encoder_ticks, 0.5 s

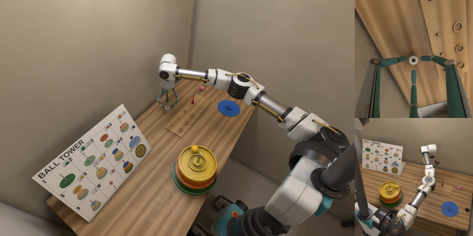R joints 100 7 -92 45 93 -91 -105, 789 -72 60, -1 0 -100, -81 59 1, 46, tips 0 -30 200, 25 15 200, -25 14 200. Torso joints 245. Base. Camera 191 453 862, 45 -47 -76, -68 -73 5
3191,2125,1001,2565,3107,1016,849,46,0,-30,200,25,15,200,-25,14,200,245,0,0,2048

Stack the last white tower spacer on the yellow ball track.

3161,2133,998,2583,3087,1045,860,46,0,-30,200,25,15,200,-25,14,200,245,0,0,2048
